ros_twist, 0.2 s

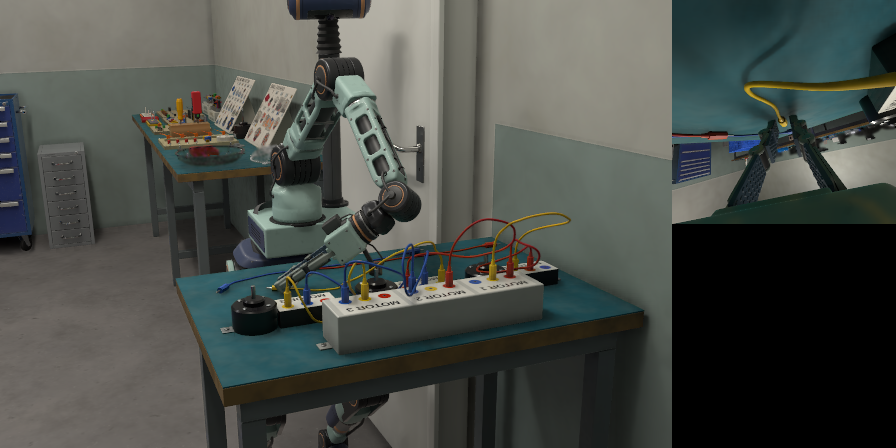R 484 -148 843, -34 -73 -59, 90 -43 1, 22. Base. Camera 1827 -480 1333, -92 30 -26, 32 95 -2

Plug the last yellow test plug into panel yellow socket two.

twist: {linear: {x: -0.001, y: -0.002, z: -0.001}, angular: {x: -0.01, y: 0.01, z: 0.00}}
gripper: {position: 0.000}
cmd_vel: {linear: {x: 0.000, y: 0.000}, angular: {z: 0.00}}
